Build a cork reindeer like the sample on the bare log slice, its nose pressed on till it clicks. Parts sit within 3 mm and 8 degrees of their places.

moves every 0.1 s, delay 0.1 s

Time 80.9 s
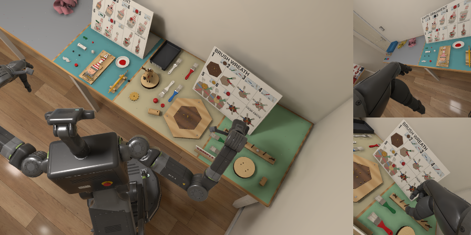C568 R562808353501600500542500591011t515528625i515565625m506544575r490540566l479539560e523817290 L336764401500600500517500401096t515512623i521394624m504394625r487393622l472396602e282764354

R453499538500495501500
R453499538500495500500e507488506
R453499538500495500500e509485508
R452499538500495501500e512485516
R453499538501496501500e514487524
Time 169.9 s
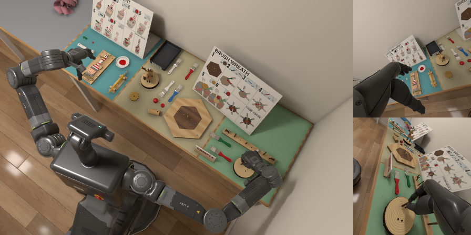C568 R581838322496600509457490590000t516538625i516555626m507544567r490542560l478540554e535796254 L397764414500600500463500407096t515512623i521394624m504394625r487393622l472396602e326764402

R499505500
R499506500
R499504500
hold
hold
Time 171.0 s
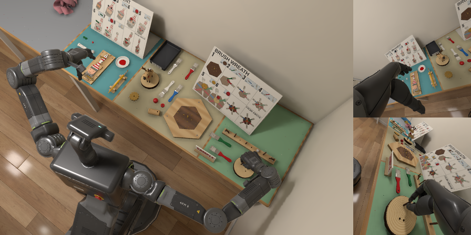C568 R582841322496600509457490590000t515537625i516557627m507544567r490542560l478540554e535796254 L397764414500600500463500407096t515512623i521394624m504394625r487393622l472396602e326764402

Rt501495500i500505500m500500501r500500501l500500501
Rt500495499i499505499m500500502r500499503l500499502
Rm500500502r500499505l500499504
Rt500499500i500501500m500500502r500498503l501499503
Rm500500502r500500502
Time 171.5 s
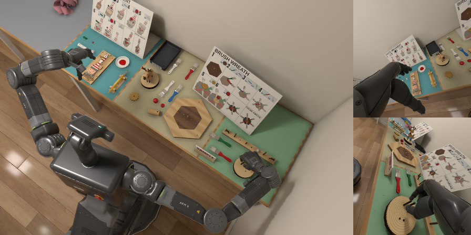C568 R582841322496600509457490590006t515531624i515562626m507544569r490541564l478539558e535796254 L397764414500600500463500407096t515512623i521394624m504394625r487393622l472396602e326764402

Rt500501500m500500502r500500502l501500501
Rm500500502l500500501
Ri500500499m500500502
R499497500m500500502
R499487501m500500502
R498477505
R495477522498500499500
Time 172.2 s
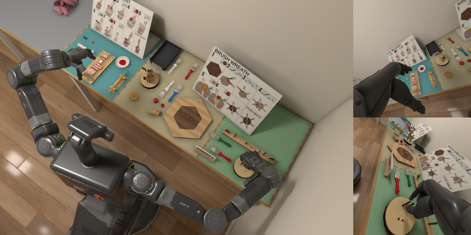C568 R582838322496600509457490590005t515532624i516561625m507544574r490540566l478539559e535796254 L397764414500600500463500407096t515512623i521394624m504394625r487393622l472396602e326764402

R492483540497500499500
R491491554497500498500
R491497558496500498500
R490499559496500498500
R489500556497500498500e511495539
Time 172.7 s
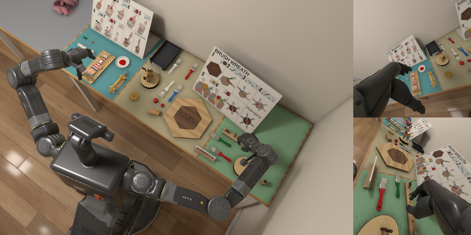C568 R578833345498600503457496590005t515532624i516562625m507544574r490540566l478539559e540794266 L397764414500600500463500407096t515512623i521394624m504394625r487393622l472396602e326764402

R492507542498500498500e506495529
R494514526
R497519511
R498518503
R499511500
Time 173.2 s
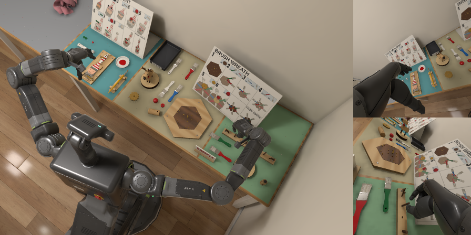C568 R576839361500600500457500590005t515532624i516562625m507544574r490540566l478539559e543793279 L397764414500600500463500407096t515512623i521394624m504394625r487393622l472396602e326764402

R499503499
hold
hold
hold
hold
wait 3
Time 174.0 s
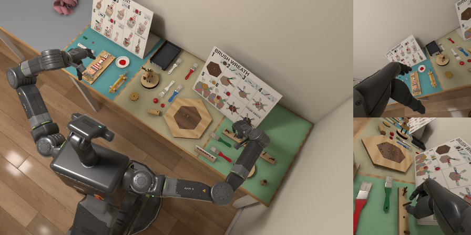C568 R576841361500600500457500590005t515532624i516562625m507544574r490540566l478539559e543794279 L397764414500600500463500407096t515512623i521394624m504394625r487393622l472396602e326764402

hold
Rt500505500i500496500
hold
Rt500505500i500496500
Rt499505500i500496500
Ri500496500
Rt500501500i500499500
